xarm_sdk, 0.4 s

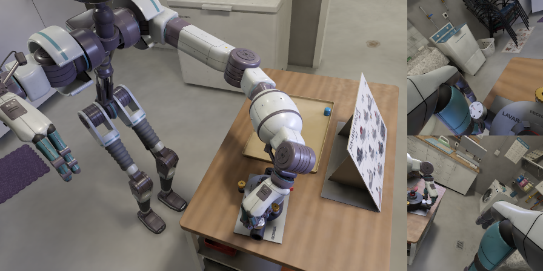R 496 -455 1293, 0 0 -100, 100 0 0, 119, tips 21 -14 152, 30 130 154, 6 130 155. L 837 -129 904, -1 0 -100, 24 97 0, 26, tips 21 -26 154, 22 -89 155, 9 -56 78. Base. Camera 1124 -569 1795, -52 49 -69, 76 64 -12
right.set_servo_cartesian([495.9, -455.5, 1293.0, 179.9, -0.1, 90.0])
right.set_gripper_position(850)
right.move_thumb(21.3, -13.6, 151.9)
right.move_index(29.9, 129.6, 153.6)
right.move_middle(5.8, 130.3, 154.5)
left.set_servo_cartesian([836.6, -128.7, 903.5, 180.0, -0.3, 165.9])
left.set_gripper_position(189)
left.move_thumb(20.9, -25.7, 153.5)
left.move_index(22.4, -88.6, 154.9)
left.move_middle(8.8, -56.3, 78.1)
base.move(0.0, 0.0, 0.0)

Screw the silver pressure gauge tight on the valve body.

right.set_servo_cartesian([495.8, -454.8, 1293.1, 180.0, 0.0, 90.0])
left.set_servo_cartesian([835.2, -127.0, 903.4, 180.0, -0.1, 200.3])
left.set_gripper_position(231)
left.move_thumb(20.9, -21.7, 153.5)
left.move_index(21.4, -92.6, 154.9)
left.move_middle(8.8, -55.3, 82.1)
base.move(0.0, 0.1, 0.0)
